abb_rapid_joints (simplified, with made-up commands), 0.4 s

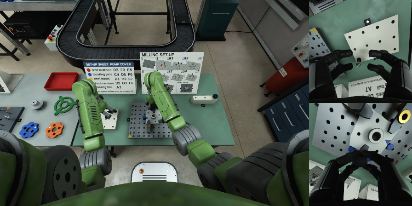R joints -26 6 36 60 134 129 38, 501 4 88, 0 0 -100, -52 85 0, 5, tips 19 -10 145, 18 11 146, -18 11 145, -18 -11 146. L joints 17 -22 57 76 124 143 -2, 427 301 119, 0 0 -100, 34 94 0, 34, tips 19 25 131, 18 -25 130, -18 -26 131, -18 25 131. Torso joints 838. Base. Head 0 60. Camera 100 1 817, 50 0 -87, 0 -100 0
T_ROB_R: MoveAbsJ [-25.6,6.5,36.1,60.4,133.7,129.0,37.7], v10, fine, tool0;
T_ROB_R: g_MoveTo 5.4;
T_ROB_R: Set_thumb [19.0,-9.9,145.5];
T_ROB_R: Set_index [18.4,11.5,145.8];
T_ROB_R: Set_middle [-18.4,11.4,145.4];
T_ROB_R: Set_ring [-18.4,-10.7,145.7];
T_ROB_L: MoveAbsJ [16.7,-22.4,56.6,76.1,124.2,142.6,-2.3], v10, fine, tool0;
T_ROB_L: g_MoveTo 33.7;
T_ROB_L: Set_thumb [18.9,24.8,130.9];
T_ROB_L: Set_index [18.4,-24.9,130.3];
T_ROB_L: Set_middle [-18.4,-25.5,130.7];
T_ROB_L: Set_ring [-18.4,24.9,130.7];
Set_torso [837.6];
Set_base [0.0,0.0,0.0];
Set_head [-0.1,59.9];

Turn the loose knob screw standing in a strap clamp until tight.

T_ROB_R: MoveAbsJ [-25.7,9.6,28.9,66.0,131.6,132.0,89.8], v80, fine, tool0;
T_ROB_R: g_MoveTo 0.0;
T_ROB_R: Set_thumb [18.0,2.6,139.7];
T_ROB_R: Set_index [18.4,-9.0,136.0];
T_ROB_R: Set_middle [-18.4,-6.4,136.5];
T_ROB_R: Set_ring [-18.4,8.7,135.8];
T_ROB_L: g_MoveTo 33.5;
T_ROB_L: Set_thumb [18.4,25.2,131.0];
T_ROB_L: Set_index [18.4,-25.0,130.7];
T_ROB_L: Set_middle [-18.4,-25.7,130.6];
T_ROB_L: Set_ring [-18.4,25.4,130.6];
Set_base [0.1,0.0,0.0];
Set_head [0.0,59.9];
